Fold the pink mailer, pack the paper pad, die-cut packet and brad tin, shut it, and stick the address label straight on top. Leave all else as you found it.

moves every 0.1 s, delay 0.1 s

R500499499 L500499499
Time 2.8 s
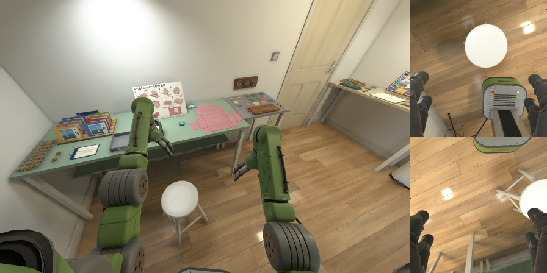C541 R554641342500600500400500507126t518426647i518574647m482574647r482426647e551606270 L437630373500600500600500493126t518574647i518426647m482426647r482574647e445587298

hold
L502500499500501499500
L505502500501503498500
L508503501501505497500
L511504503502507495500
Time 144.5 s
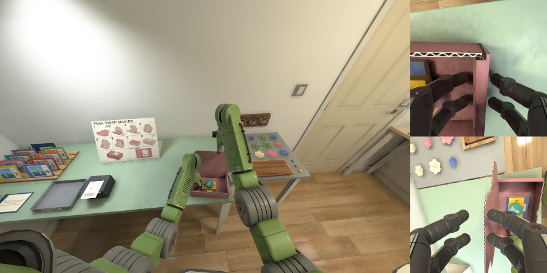C541 R521627377502596528494528404023t518480647i518519646m482519646r482480646e536604293 L480693361495600507400495506028t518522647i518478647m482478646r482521646e461640282

hold
hold
L501499499
hold
hold
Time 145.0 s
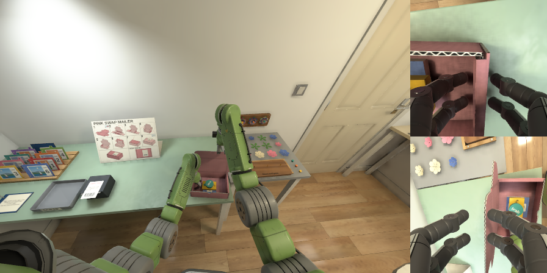C541 R521627377502596528494528404023t518480647i518519646m482519646r482480646e536604293 L480693361495600507400495506028t518522647i518478647m482478646r482521646e462640282

hold
R500504499 L499500498t500495500i500505500m500504500r500496500
R500510498 L499500497
R500517497 Lt500495500i500505500m500505500r500496500
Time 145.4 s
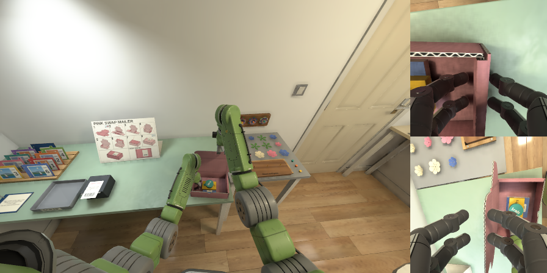C541 R521629377502596528494528404023t518480647i518519646m482519646r482480646e536604293 L480694360495600507400495506023t518520647i518480647m482480646r482520646e462640282

R500521497t500503500i500498500m500498500r500502500 Lt500495500i500505500m500505500r500496500
R500519497t500505500i500496500m500496500r500504500 Lt500495500i500505500m500504500r500496500
R500512497t500505500i500496500r500504500 L500499499t500495500i500505500m500505500r500496500
R500507498t500505500i500496500m500496500r500504500 Lt500495500i500505500m500505500r500495500
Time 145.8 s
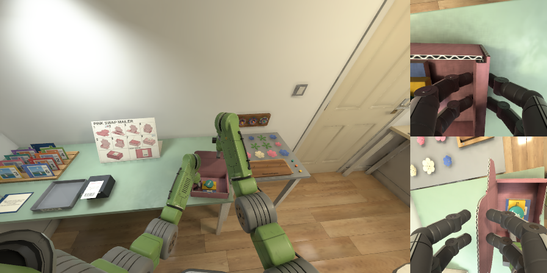C541 R521637376501596528494528404017t518484647i518517646m482517646r482483646e536610291 L480693360495600507400495506012t518513647i518486647m482485646r482515646e461640282

Rt500505500i500496500m500496500r500504500 Lt500495500i500500499m500505500r500496500
Rt500505500i500496500m500496500r500504500 L500500499t500499500m500500499r500495500
Rt500505500i500495500m500496500r500504500 L500502499m500499499r500495500
Rt500505500i500495500m500496500r500504500 L500505499t500495497i500506498m500507497r500495498
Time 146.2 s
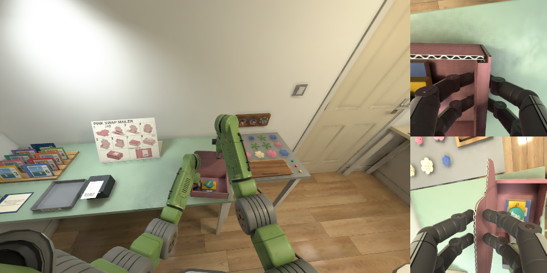C541 R521638376502596528494528404006t518490647i518513646m482513646r482487646e537611290 L480694360495600507400495506008t518511647i518486646m482487647r482511647e461640282

Rt500505500i500495500m500496500r500504500 L500508499t500487494i500517494m500518493r500486493
Rt500501500i500495500m500496500r500505500 L500510498t500480490i500526488m500528487r500476486
Ri500500499m500498500r500505500 L500512498t500479489i500526487m500528485r500473484
R500500500503500499500i500501499m500501500r500505500 L499513498
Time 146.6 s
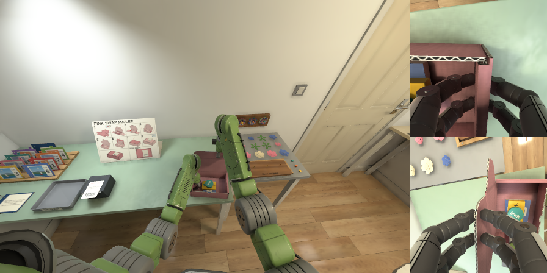C541 R521638376501596528494528404001t518492648i518509647m482509647r482491647e536611291 L480695361495600508400495506003t518509646i518490644m482490645r482510646e461640283

R500501500507500499500t500510495i500488494m500489495r500510495 Lm500527485
R500502498513500499500t500517492i500476489m500478489r500519489 Li500525488
R500502497517500499500t500521488i500469483m500470482r500526483
R500502497519500499500i500471484m500472484
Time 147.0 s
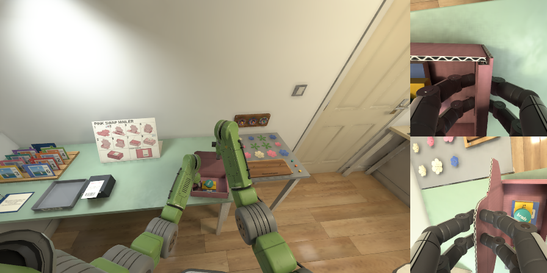C540 R521638376503591541494541409000t518494647i518508646m482508646r482493646e537616287 L480695362496600508400495506003t518509646i518490644m482490645r482509646e462640284

R500502497521500499500i500472484
R500504496521500499500m500474485
R500505496521500499500
R500507497522500499500
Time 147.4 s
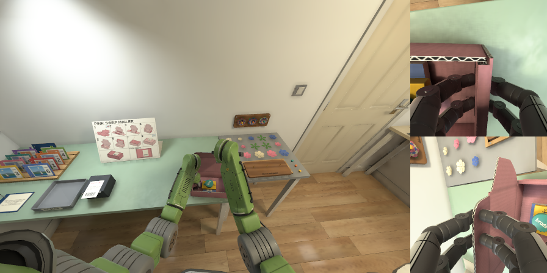C540 R521639375504576565495565425000t518493647i518507646m482507646r482493646e539629273 L480695362496600508400495506003t518509646i518490644m482490645r482509646e462640284

R500509498522500499500
R500513498522500499500i500473485r500527483
R501517498522500498500
R501522499521500498500
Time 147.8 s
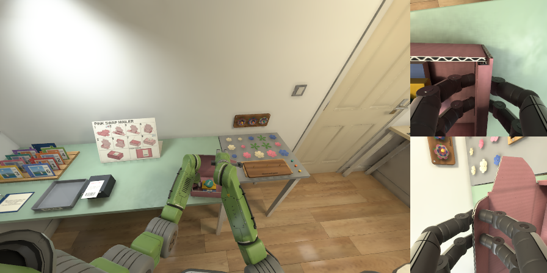C540 R521641374506551586497586449000t518493647i518507646m482507645r482493646e542640257 L480695362495600508400495506003t518509646i518490644m482490645r482510646e462640284

R501526501519500499500
R501525502514500500500
R500520502509500500500
R500513502504500499500
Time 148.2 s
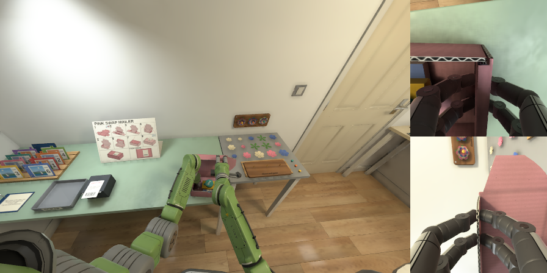C540 R521647374506528596498596472000t518494646i518507646m482507646r482494645e547646246 L480695362495600508400495506003t518509646i518490644m482491645r482510646e462640284

hold
hold
R500506503499500500500
hold
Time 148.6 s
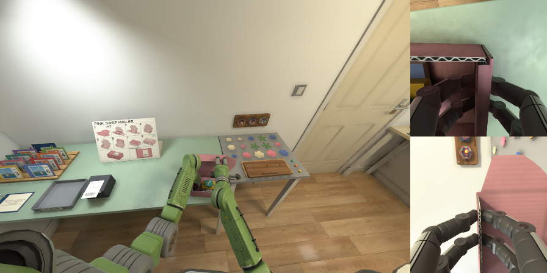C540 R521648374506525597499597475000t518495646i518507646m482507646r482494645e547647244 L480695362495600508400495506003t518509646i518490644m482491645r482510646e461640284

hold
R501504502497500500500t500515492i500479489m500479489r500520489
R501503501495500500500t500505498i500492497m500493497r500507497
R500500500492500501500t500499500i500501500m500501500r500499500
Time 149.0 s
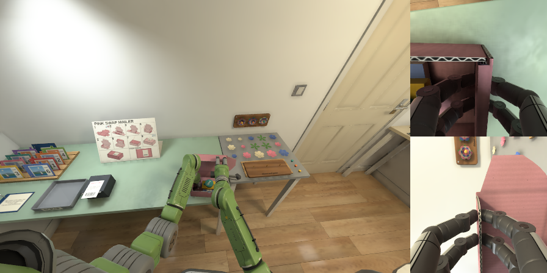C540 R521648373506526596498597474000t518494646i518507646m482507646r482494645e547646244 L480695362495600508400495506003t518509646i518490644m482491645r482510646e461640284

R500498500489500501500t500499500r500499500
R500495500488500501500t500499500i500502500m500501500r500499500
R500494499488500500500t500499500i500502500m500502500r500499500 Lt500484493i500519492m500521490r500479490
R500494499489500500500t500495500i500505500m500506500r500495500 L499509498t500494498i500507498m500508497r500492497
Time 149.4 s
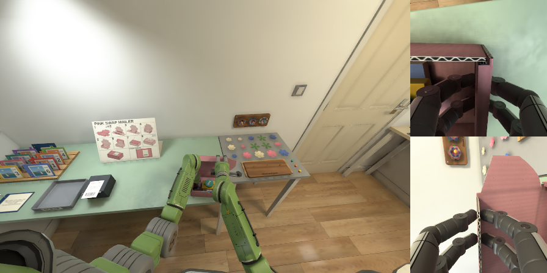C540 R521646372506540592497592460002t518491647i518509647m482509646r482491646e546645247 L480695362495600508400495506003t518509646i518490644m482491645r482510646e461640284

R500493499490500501500t500488499i500510500m500511500r500488500 L499506498t500501500i500500501m500499500r500501500
R499494499492500501500t500490500m500509500 L499503498t500501500i500499500m500499500r500501500
R499494498494500500500r500494500 L499501498t500501499i500498500m500498500r500501500
R499492493495500500500 L499500498t500502500i500497501m500498500r500501500
